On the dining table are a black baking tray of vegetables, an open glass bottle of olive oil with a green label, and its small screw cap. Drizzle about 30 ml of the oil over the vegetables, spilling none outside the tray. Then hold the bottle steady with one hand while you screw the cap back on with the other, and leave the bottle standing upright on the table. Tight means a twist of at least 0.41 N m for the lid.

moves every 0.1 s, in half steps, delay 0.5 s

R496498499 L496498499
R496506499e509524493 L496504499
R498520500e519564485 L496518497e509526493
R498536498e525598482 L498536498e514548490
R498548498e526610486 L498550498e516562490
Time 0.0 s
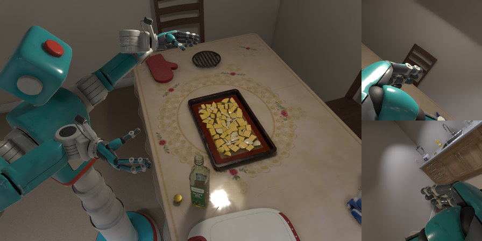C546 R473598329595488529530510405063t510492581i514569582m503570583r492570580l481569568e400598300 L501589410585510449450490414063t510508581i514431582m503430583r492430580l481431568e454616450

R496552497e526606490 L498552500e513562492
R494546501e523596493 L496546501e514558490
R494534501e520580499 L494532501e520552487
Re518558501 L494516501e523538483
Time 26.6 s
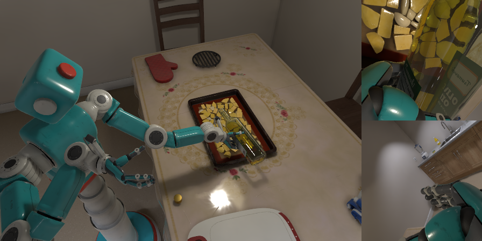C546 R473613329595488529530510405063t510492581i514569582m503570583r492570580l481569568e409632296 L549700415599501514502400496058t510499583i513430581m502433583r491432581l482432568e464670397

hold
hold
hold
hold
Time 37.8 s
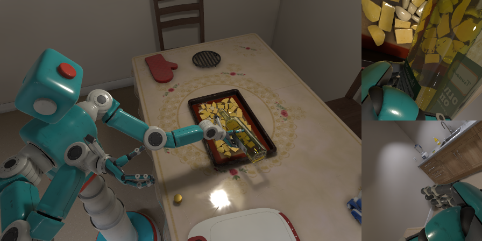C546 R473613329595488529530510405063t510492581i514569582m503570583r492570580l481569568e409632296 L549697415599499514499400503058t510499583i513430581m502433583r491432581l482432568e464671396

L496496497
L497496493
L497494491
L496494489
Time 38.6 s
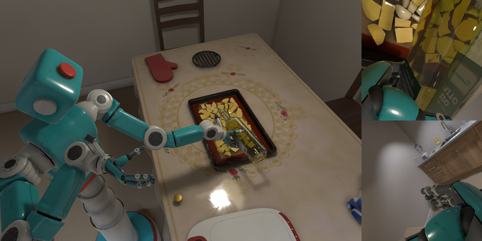C546 R473613329595488529530510405063t510492581i514569582m503570583r492570580l481569568e409632296 L549697414599499514499400503058t510499583i513430581m502433583r491432581l482432568e464670396

L494502499508500503500
Le508488499
hold
hold
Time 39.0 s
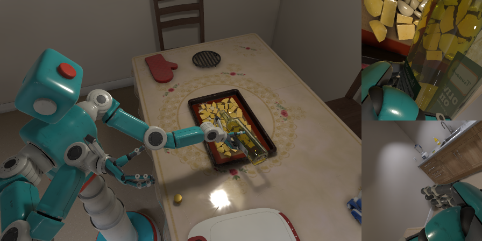C546 R473613329595488529530510405063t510492581i514569582m503570583r492570580l481569568e409632296 L550699413599500514500400499058t510499583i513430581m502433583r491432581l482432568e464669396

hold
hold
hold
hold
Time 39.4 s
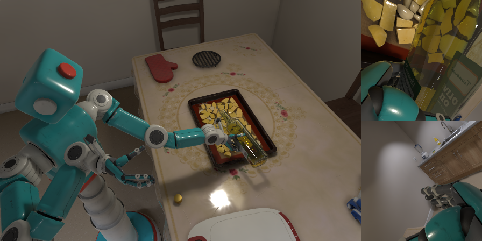C546 R473613329595488529530510405063t510492581i514569582m503570583r492570580l481569568e409632296 L550700412599501514502400496058t510499583i513430581m502433583r491432581l482432568e465668395

hold
hold
hold
hold
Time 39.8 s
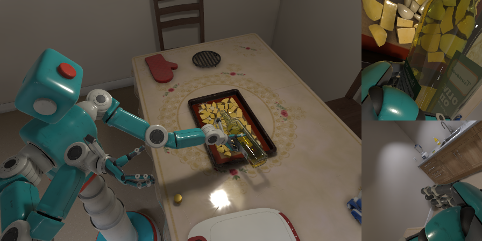C546 R473613329595488529530510405063t510492581i514569582m503570583r492570580l481569568e409632296 L550700412599501514502400496058t510499583i513430581m502433583r491432581l482432568e465668395

hold
hold
hold
hold
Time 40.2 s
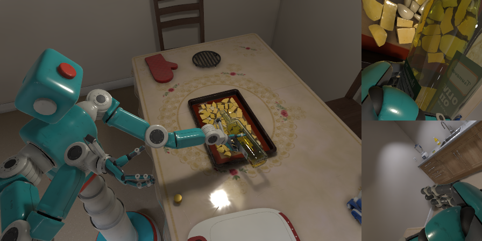C546 R473613329595488529530510405063t510492581i514569582m503570583r492570580l481569568e409632296 L550700412599501514502400496058t510499583i513430581m502433583r491432581l482432568e465668395

hold
hold
hold
hold
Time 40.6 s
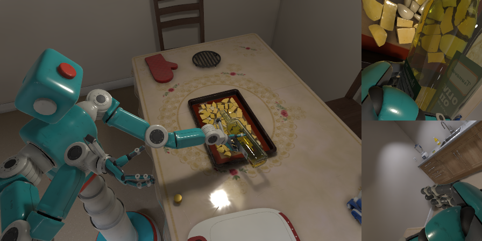C546 R473613329595488529530510405063t510492581i514569582m503570583r492570580l481569568e409632296 L550700412599501514502400496058t510499583i513430581m502433583r491432581l482432568e465668395

hold
hold
hold
hold
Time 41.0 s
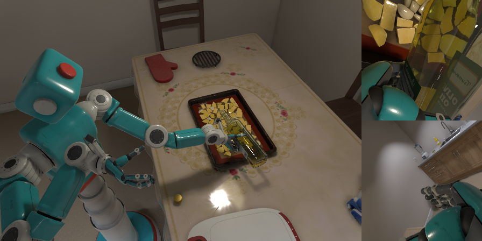C546 R473613329595488529530510405063t510492581i514569582m503570583r492570580l481569568e409632296 L550700412599501514502400496058t510499583i513430581m502433583r491432581l482432568e465668395

hold
hold
hold
hold
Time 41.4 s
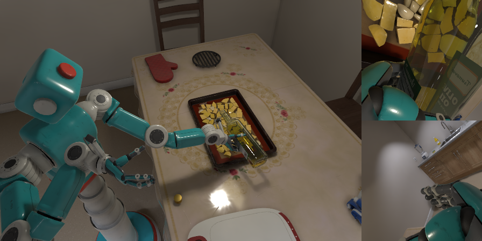C546 R473613329595488529530510405063t510492581i514569582m503570583r492570580l481569568e409632296 L550700412599501514502400496058t510499583i513430581m502433583r491432581l482432568e465668395

hold
hold
hold
hold
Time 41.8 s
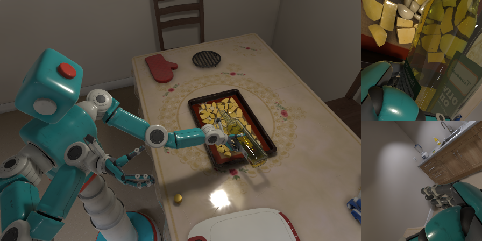C546 R473613329595488529530510405063t510492581i514569582m503570583r492570580l481569568e409632296 L550700412599501514502400496058t510499583i513430581m502433583r491432581l482432568e465668395

hold
hold
hold
hold
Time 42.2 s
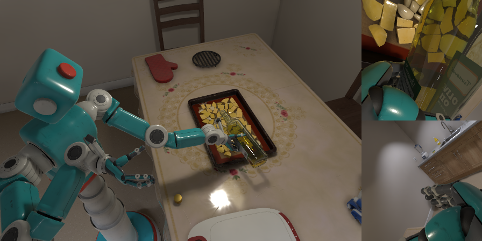C546 R473613329595488529530510405063t510492581i514569582m503570583r492570580l481569568e409632296 L550700412599501514502400496058t510499583i513430581m502433583r491432581l482432568e465668395

hold
hold
hold
hold
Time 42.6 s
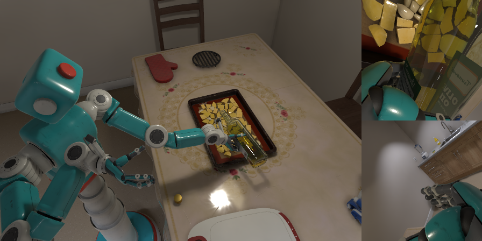C546 R473613329595488529530510405063t510492581i514569582m503570583r492570580l481569568e409632296 L550700412599501514502400496058t510499583i513430581m502433583r491432581l482432568e465668395

hold
hold
hold
hold
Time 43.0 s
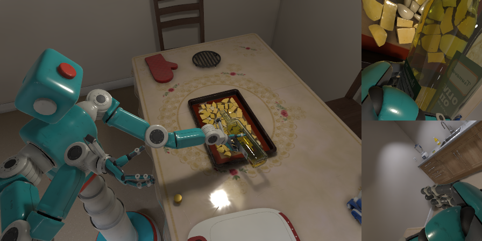C546 R473613329595488529530510405063t510492581i514569582m503570583r492570580l481569568e409632296 L550700412599501514502400496058t510499583i513430581m502433583r491432581l482432568e465668395

hold
hold
hold
hold
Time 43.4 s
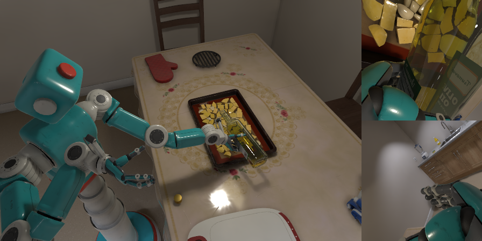C546 R473613329595488529530510405063t510492581i514569582m503570583r492570580l481569568e409632296 L550700412599501514502400496058t510499583i513430581m502433583r491432581l482432568e465668395

hold
hold
hold
hold
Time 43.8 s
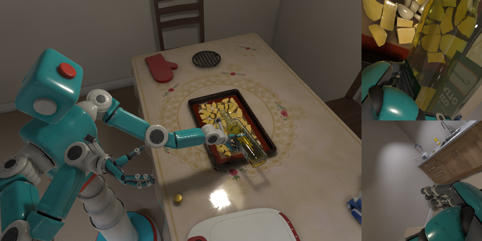C546 R473613329595488529530510405063t510492581i514569582m503570583r492570580l481569568e409632296 L550700412599501514502400496058t510499583i513430581m502433583r491432581l482432568e465668395

hold
hold
hold
hold
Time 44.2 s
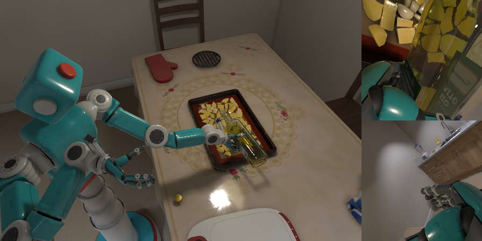C546 R473613329595488529530510405063t510492581i514569582m503570583r492570580l481569568e409632296 L550700412599501514502400496058t510499583i513430581m502433583r491432581l482432568e465668395

hold
hold
hold
hold
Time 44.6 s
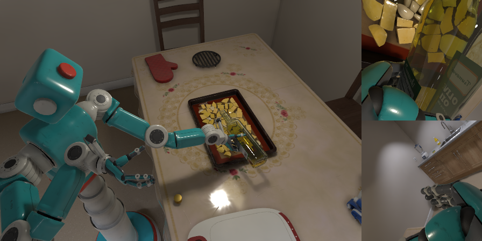C546 R473613329595488529530510405063t510492581i514569582m503570583r492570580l481569568e409632296 L550700412599501514502400496058t510499583i513430581m502433583r491432581l482432568e465668395

hold
hold
hold
hold
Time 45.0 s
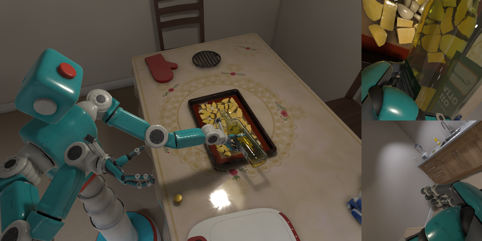C546 R473613329595488529530510405063t510492581i514569582m503570583r492570580l481569568e409632296 L550700412599501514502400496058t510499583i513430581m502433583r491432581l482432568e465668395

hold
hold
hold
hold
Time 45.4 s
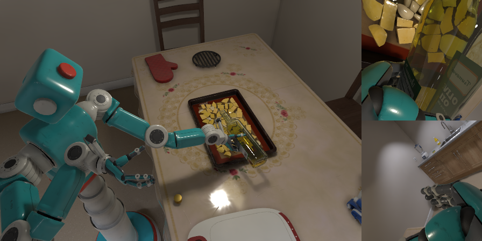C546 R473613329595488529530510405063t510492581i514569582m503570583r492570580l481569568e409632296 L550700412599501514502400496058t510499583i513430581m502433583r491432581l482432568e465668395

hold
hold
hold
hold
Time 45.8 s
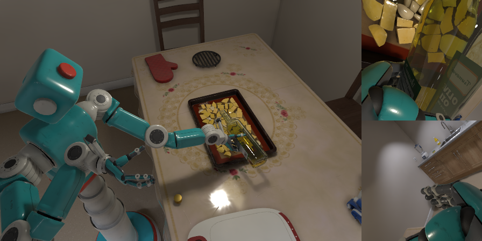C546 R473613329595488529530510405063t510492581i514569582m503570583r492570580l481569568e409632296 L550700412599501514502400496058t510499583i513430581m502433583r491432581l482432568e465668395

hold
hold
hold
hold
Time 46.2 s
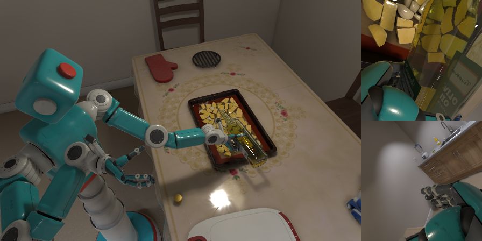C546 R473613329595488529530510405063t510492581i514569582m503570583r492570580l481569568e409632296 L550700412599501514502400496058t510499583i513430581m502433583r491432581l482432568e465668395

hold
hold
hold
hold
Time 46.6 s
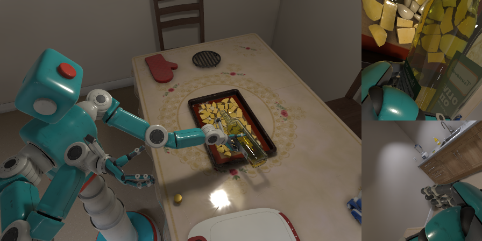C546 R473613329595488529530510405063t510492581i514569582m503570583r492570580l481569568e409632296 L550700412599501514502400496058t510499583i513430581m502433583r491432581l482432568e465668395

hold
hold
hold
hold
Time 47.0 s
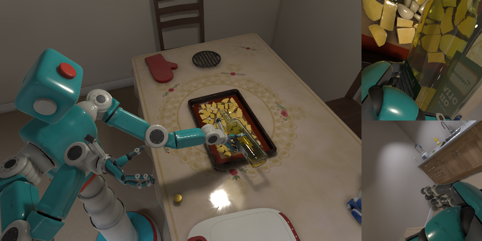C546 R473613329595488529530510405063t510492581i514569582m503570583r492570580l481569568e409632296 L550700412599501514502400496058t510499583i513430581m502433583r491432581l482432568e465668395

hold
hold
hold
hold
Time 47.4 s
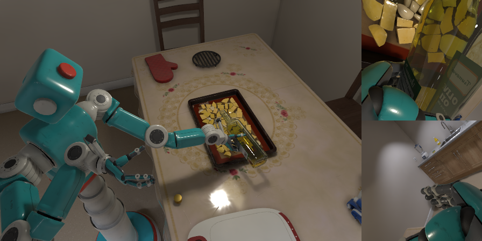C546 R473613329595488529530510405063t510492581i514569582m503570583r492570580l481569568e409632296 L550700412599501514502400496058t510499583i513430581m502433583r491432581l482432568e465668395

hold
hold
hold
hold
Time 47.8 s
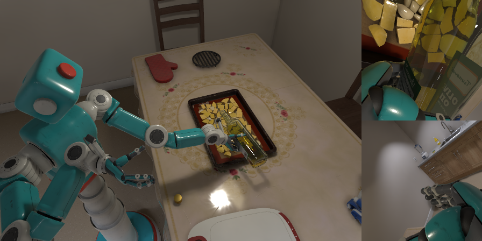C546 R473613329595488529530510405063t510492581i514569582m503570583r492570580l481569568e409632296 L550700412599501514502400496058t510499583i513430581m502433583r491432581l482432568e465668395

hold
hold
hold
hold
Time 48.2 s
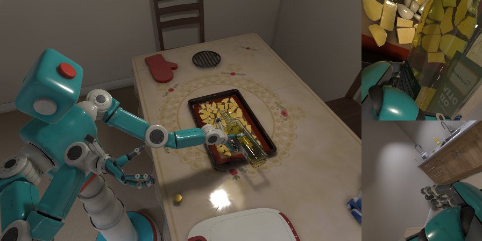C546 R473613329595488529530510405063t510492581i514569582m503570583r492570580l481569568e409632296 L550700412599501514502400496058t510499583i513430581m502433583r491432581l482432568e465668395

hold
hold
hold
hold
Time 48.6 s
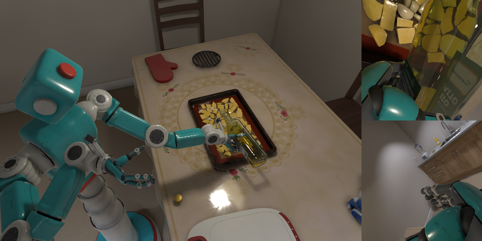C546 R473613329595488529530510405063t510492581i514569582m503570583r492570580l481569568e409632296 L550700412599501514502400496058t510499583i513430581m502433583r491432581l482432568e465668395

hold
hold
hold
hold
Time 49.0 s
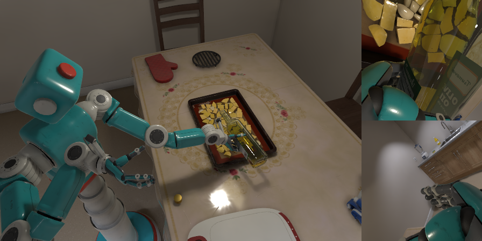C546 R473613329595488529530510405063t510492581i514569582m503570583r492570580l481569568e409632296 L550700412599501514502400496058t510499583i513430581m502433583r491432581l482432568e465668395

hold
hold
hold
hold
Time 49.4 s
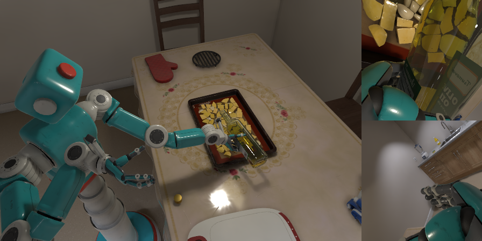C546 R473613329595488529530510405063t510492581i514569582m503570583r492570580l481569568e409632296 L550700412599501514502400496058t510499583i513430581m502433583r491432581l482432568e465668395

hold
hold
hold
hold
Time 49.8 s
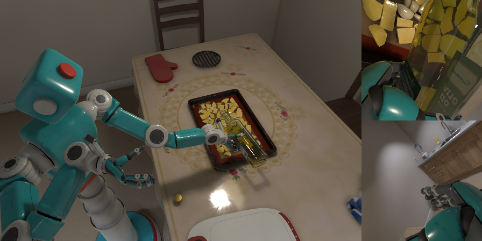C546 R473613329595488529530510405063t510492581i514569582m503570583r492570580l481569568e409632296 L550700412599501514502400496058t510499583i513430581m502433583r491432581l482432568e465668395

hold
hold
hold
hold
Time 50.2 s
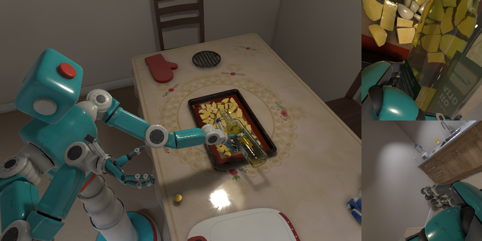C546 R473613329595488529530510405063t510492581i514569582m503570583r492570580l481569568e409632296 L550700412599501514502400496058t510499583i513430581m502433583r491432581l482432568e465668395

hold
hold
hold
hold
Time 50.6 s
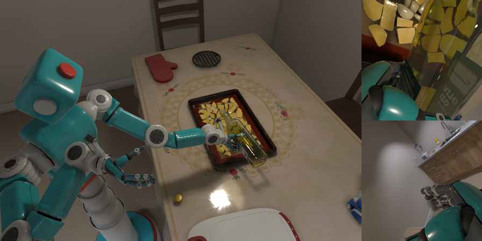C546 R473613329595488529530510405063t510492581i514569582m503570583r492570580l481569568e409632296 L550700412599501514502400496058t510499583i513430581m502433583r491432581l482432568e465668395

hold
hold
hold
hold
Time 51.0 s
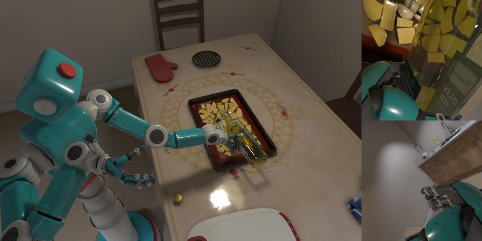C546 R473613329595488529530510405063t510492581i514569582m503570583r492570580l481569568e409632296 L550700412599501514502400496058t510499583i513430581m502433583r491432581l482432568e465668395

hold
hold
hold
hold
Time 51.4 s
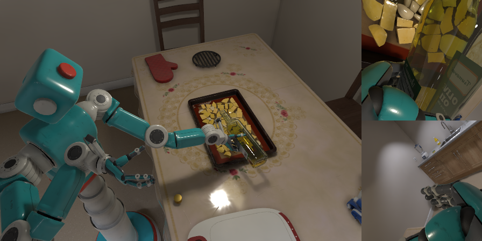C546 R473613329595488529530510405063t510492581i514569582m503570583r492570580l481569568e409632296 L550700412599501514502400496058t510499583i513430581m502433583r491432581l482432568e465668395

hold
hold
hold
hold
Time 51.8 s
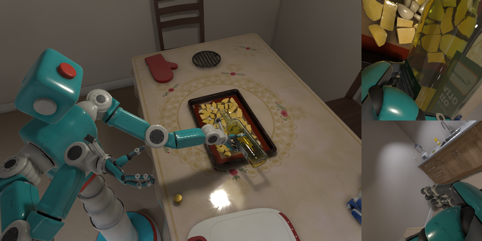C546 R473613329595488529530510405063t510492581i514569582m503570583r492570580l481569568e409632296 L550700412599501514502400496058t510499583i513430581m502433583r491432581l482432568e465668395

hold
hold
hold
hold
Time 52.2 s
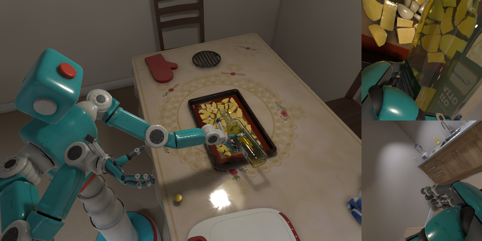C546 R473613329595488529530510405063t510492581i514569582m503570583r492570580l481569568e409632296 L550700412599501514502400496058t510499583i513430581m502433583r491432581l482432568e465668395

hold
hold
hold
hold
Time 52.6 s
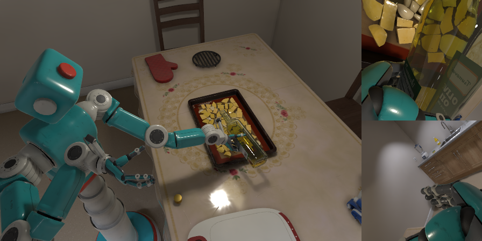C546 R473613329595488529530510405063t510492581i514569582m503570583r492570580l481569568e409632296 L550700412599501514502400496058t510499583i513430581m502433583r491432581l482432568e465668395

hold
hold
hold
hold
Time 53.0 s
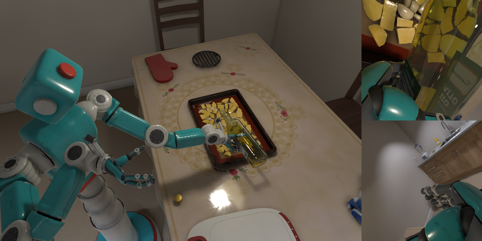C546 R473613329595488529530510405063t510492581i514569582m503570583r492570580l481569568e409632296 L550700412599501514502400496058t510499583i513430581m502433583r491432581l482432568e465668395

hold
hold
hold
hold
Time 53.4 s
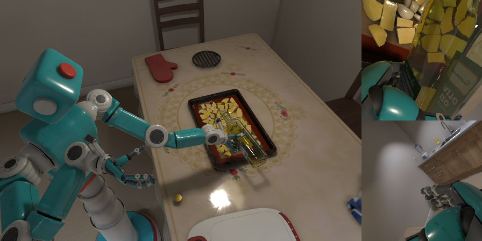C546 R473613329595488529530510405063t510492581i514569582m503570583r492570580l481569568e409632296 L550700412599501514502400496058t510499583i513430581m502433583r491432581l482432568e465668395

hold
hold
L490492500504504501500
L488490498508508499500
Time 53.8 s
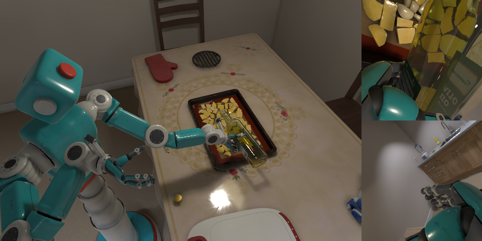C546 R473613329595488529530510405063t510492581i514569582m503570583r492570580l481569568e409632296 L550700412599501514502400496058t510499583i513430581m502433583r491432581l482432568e465668395

L483486495514514500500
L479484491520518501500
L477480488526522500500
L477478488528524500500
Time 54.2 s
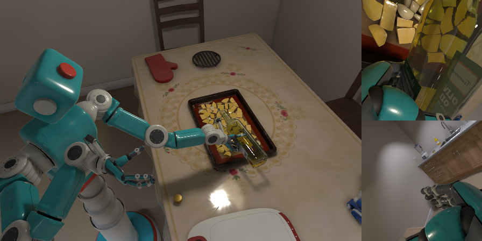C546 R473613329595488529530510405063t510492581i514569582m503570583r492570580l481569568e409632296 L550700412599501514502400495058t510499583i513430581m502433583r491432581l482432568e465668395

L477478488528526500500
L477478488528526500500
L477478488528526500500
L477478488530526501500
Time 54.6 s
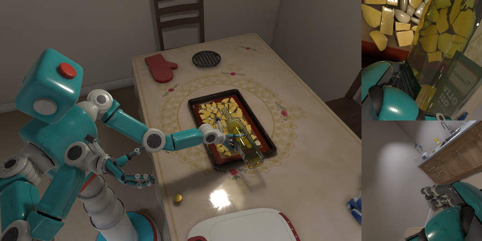C546 R473613329595488529530510405063t510492581i514569582m503570583r492570580l481569568e409632296 L547698410600501501501402481058t510499583i513430581m502433583r491432581l482432568e461672392

L477480488530526501500e483522516
L479480489528526500500e482524526
L479482489527526498500e483524534
L480480487527526496500e484524540
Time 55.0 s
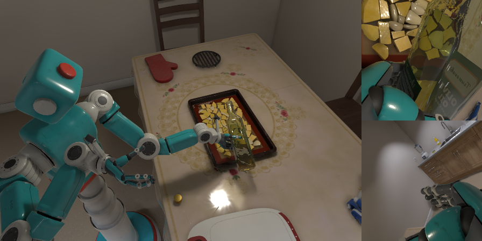C546 R473613329595488529530510405063t510492581i514569582m503570583r492570580l481569568e409632296 L543694407599503483496408461058t508499583i514430581m502433583r491432580l481432568e456677391

L478482487527528496500t507454489l500502501e485522548
L478484487527528494500e486518554
L478486487528528492500e486512552
L478486487526528492500t507454489l499500500e487508543
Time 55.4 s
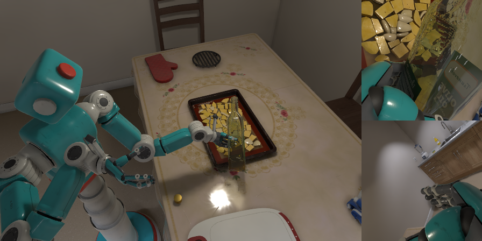C546 R473613329595488529530510405063t510492581i514569582m503570583r492570580l481569568e409632296 L539691405594508468489417445058t508499583i514430581m502433583r491432580l481432568e452682395

L478488487524528491500e489506535
L478490487524528489500
L478490487524528487500
L478492485522530485500
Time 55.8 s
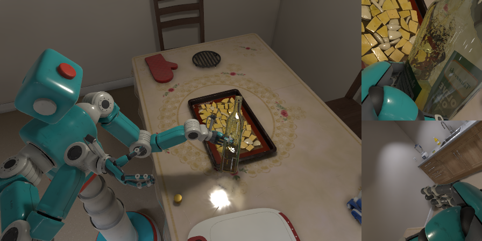C546 R473613329595488529530510405063t510492581i514569582m503570583r492570580l481569568e409632296 L535688401587513452474430433058t508499583i513430581m502433583r491432580l481433568e448686406

L480494485520530485500
L480496487520530485500
L478496487519530483500
L478498487519530483500
